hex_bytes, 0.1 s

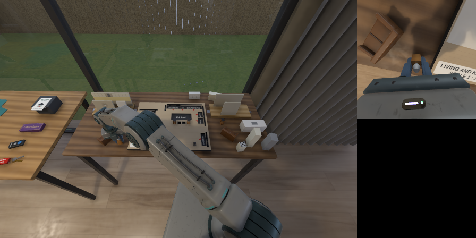R -352 739 430, 0 100 0, 95 0 32, 23. Base. Camera 776, 0 78 63, 100 0 0

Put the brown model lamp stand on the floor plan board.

7F08A8787802803840DAA800800800
